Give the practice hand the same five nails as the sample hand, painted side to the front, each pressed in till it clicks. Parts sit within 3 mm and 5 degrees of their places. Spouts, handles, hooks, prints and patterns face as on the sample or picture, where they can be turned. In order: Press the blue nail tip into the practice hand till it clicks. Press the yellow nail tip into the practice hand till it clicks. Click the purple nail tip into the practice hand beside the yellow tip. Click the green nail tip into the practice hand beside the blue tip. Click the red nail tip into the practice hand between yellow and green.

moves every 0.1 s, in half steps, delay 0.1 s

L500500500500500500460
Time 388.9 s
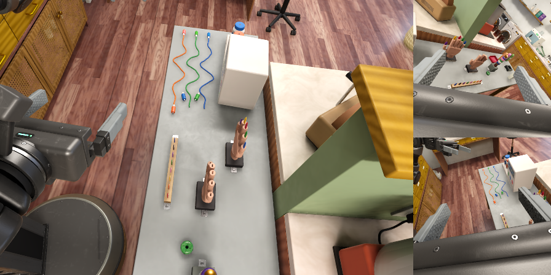C559 R463580310515537591599496485110e474570191 L461607418574521437448460425110e362631450

L503506495502502500460
L508518485504504499460
L518540471508512500460
L528564455515518500460
L538586441521528499460
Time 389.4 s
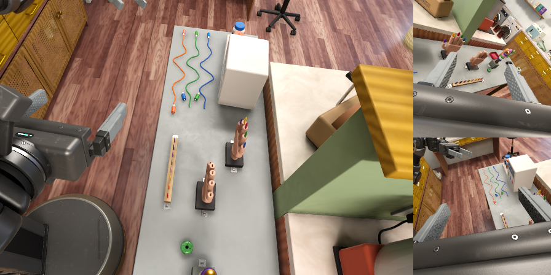C559 R463580310515537591599496485110e474570191 L463612415571524434443463426070e363631450

L544602431527534499460e565500498
L545610427532540498472e586502493
L545612427535542499500
L543612426537544499500e604484489
L541610428537546499500e606464490
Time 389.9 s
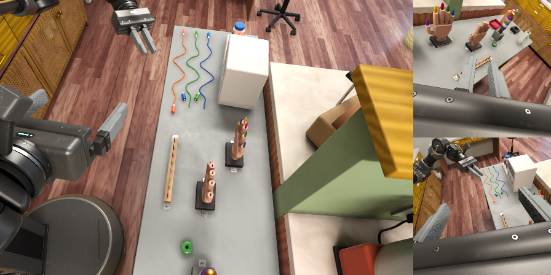C559 R463580310516537591599496485110e474570191 L475638397548542423421481441020e381631449

L541612430537546499500e610458483
L543614430539546500500e619456470
L544618431539546500500e627458456
L544616433537544499500e630462442
L544618433537544499500e628464425
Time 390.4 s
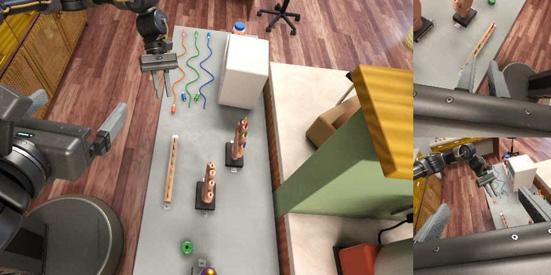C559 R463580310516537591599496485110e474570191 L486666380518566427404496473020e409622443

L541616438533538498500e618476417
L534612449529534499500e602496408
L520606470523526500500
L508596485516518500500
L500582498
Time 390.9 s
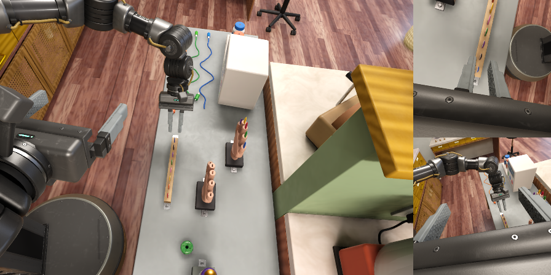C559 R463580310515537592599496485110e474570191 L494694368498582442400500503020e436619423

L498562500
L498542501
L500522500
hold
L500502498
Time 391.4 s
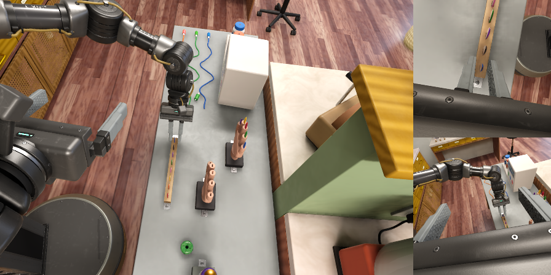C559 R463580310515537591599496485110e474570191 L494706368497583444400500505020e439624416

hold
hold
L498506500
L496512499
L496514499
L498510500
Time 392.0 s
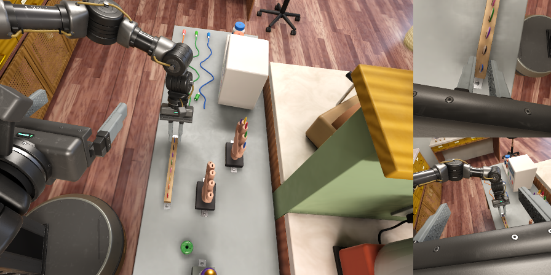C559 R463580310515537592599496485110e474570191 L494707367497583444400500505020e439625416

L500506500
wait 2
L498500500
L498500500500500500479
hold
L500500500
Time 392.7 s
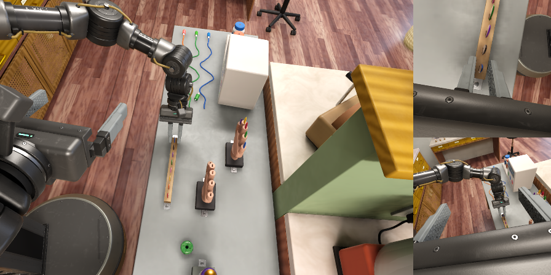C559 R463580310515537592599496485110e474570191 L494708367497583444400500505020e439626416

hold
hold
hold
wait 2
L500486500500500500507
L500470498
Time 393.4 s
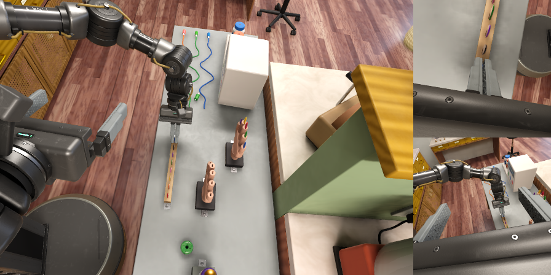C559 R463580310515537592599496485110e474570191 L494708367497583444400500505002e439626415

L502444492
L505428479
L512422445
L519430408
L525438385
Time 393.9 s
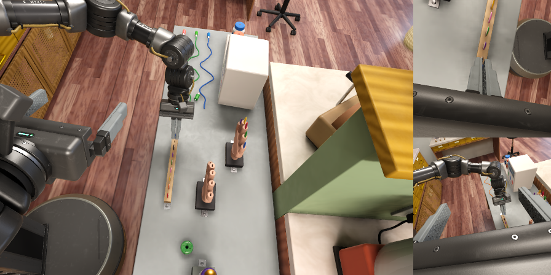C559 R463580310515537591599496485110e474570191 L495695363498583444400500504002e440620418

L526444381
L526448381
L526450383
L526452389
L526458399
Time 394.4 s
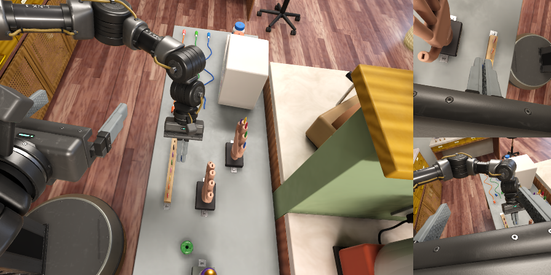C559 R463580310515537591599496485110e474570191 L501681333497583444400500505003e451615402

L529462410
L531466425
L534470439
L535476453
L535482468
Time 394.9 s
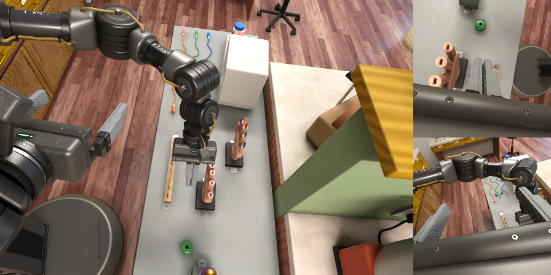C559 R463580310515537592599496485110e474570191 L509672312497583444400500505003e459607383

L534486480
L527494490
L517496496
L508498500
hold
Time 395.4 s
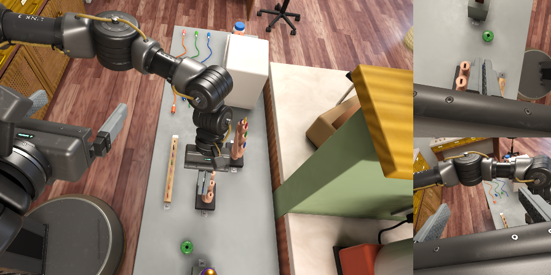C559 R463580310515537592599496485110e474570191 L516669307497583444400500505003e461602369

hold
hold
L513504499500500500490
L523508498e504488452
L530512495e502488436
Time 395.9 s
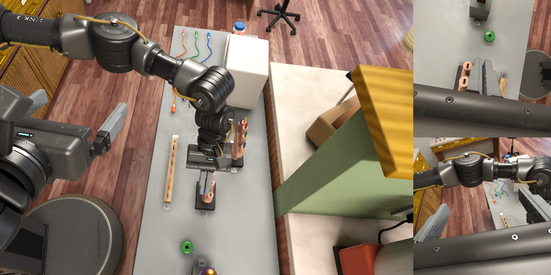C559 R463580310515537591599496485110e474570191 L518669307497583444400500505002e461602367

L528508497
L517508498
L508508500e499502489
L501514502e501504511
L500514502e499506510
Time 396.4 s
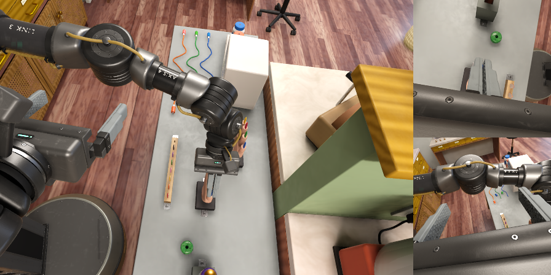C559 R463580310515537592599496485110e474570191 L522672306497583444400500505002e461600356

L500516502e500508508
L500518500
L500516500
hold
hold
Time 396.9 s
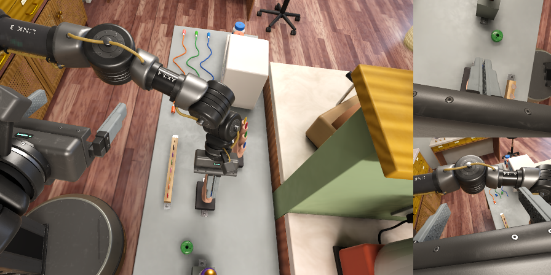C559 R463580310515537592599496485110e474570191 L522674306497583444400500505002e461602357

L500514500
L500520500e499508504
L500524500e501510504
Le499510506
L500518500
L500510500
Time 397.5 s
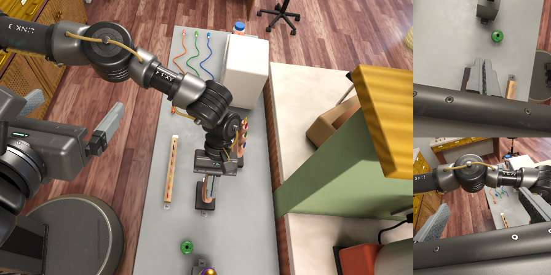C559 R462580310516537592599496485110e474570191 L522674306498582443400501505002e461601358

L500506500
L500502500
hold
hold
L500502500500500500519
hold
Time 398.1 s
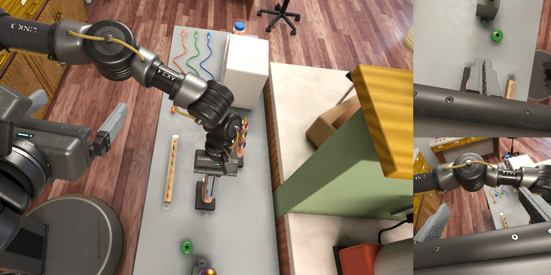C559 R463580310515537592599496485110e474570191 L522674306497583444400500505002e461601359

hold
hold
hold
hold
L500490502
L499476504
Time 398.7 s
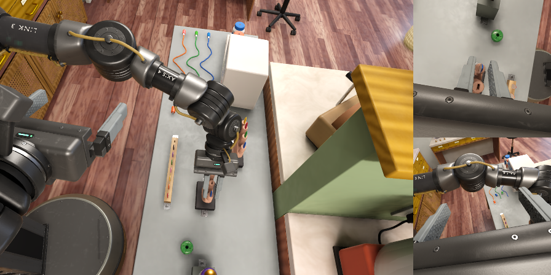C559 R463580310515537592599496485110e474570191 L522675306497583444400500505021e461601359

L491456510
L473438516
L444454527496500501500
L410498537492500500500
L398548552487500501500
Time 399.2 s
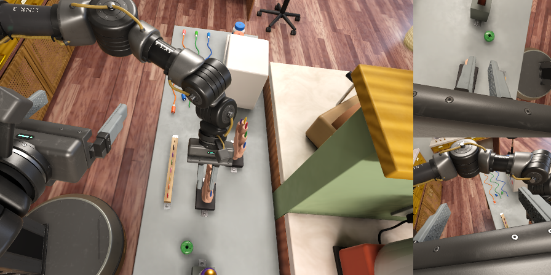C559 R463580309515537592599496485110e474570191 L515665310497582443400500504021e461595373

L409582566485500500500e451594636
L426602570485500502500
L437612571487502503500
L450608558489502501500
L465604539492500500500
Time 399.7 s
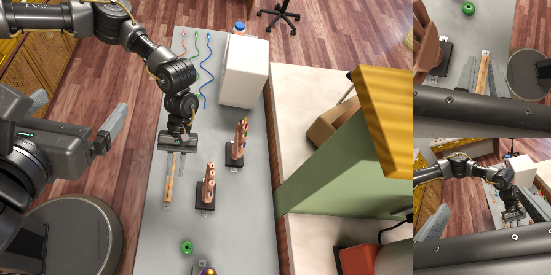C559 R463580310515537592599496485110e474570191 L495686326497575434400500505021e449615405

L481594518494500500500
L492582506
L500562500
L500542500
L500522500
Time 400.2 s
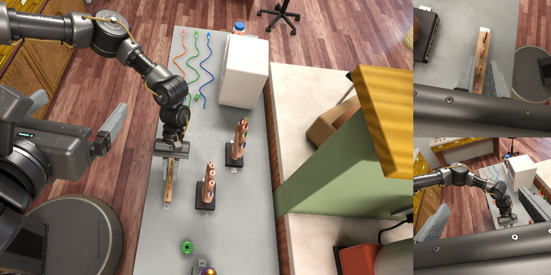C559 R463580310515537591599496485110e474570191 L492706330497573432400500505021e444628406

hold
L500502500
hold
L500500500
L500500500500500500479
hold
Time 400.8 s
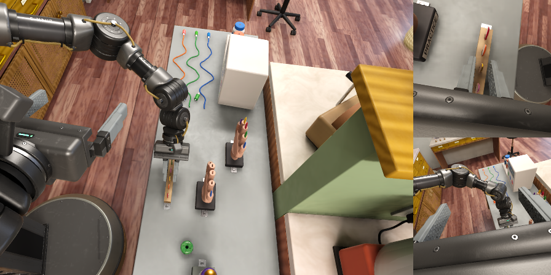C559 R463580310515537592599496485110e474570191 L492708330497573432400500505021e444629405

hold
hold
hold
hold
L500486500
L500470500500500500507
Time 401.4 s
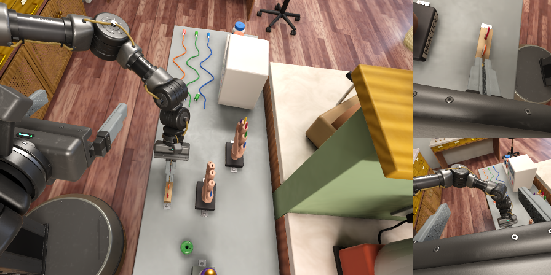C559 R463580310515537592599496485110e474570191 L492708330497573432400500505002e444629405

L502444500
L504424499
L521400497
L537390493
L548392491
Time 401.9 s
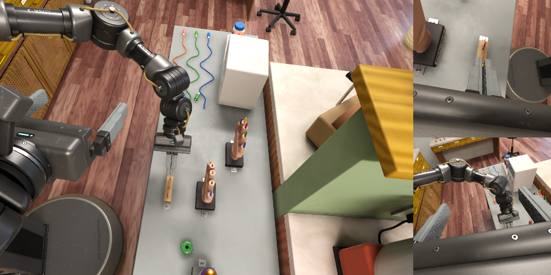C559 R463580310515537592599496485110e474570191 L494694330497573432400500504003e445621409

L552402491
L551420492
L551430492
L549448496
L550460496
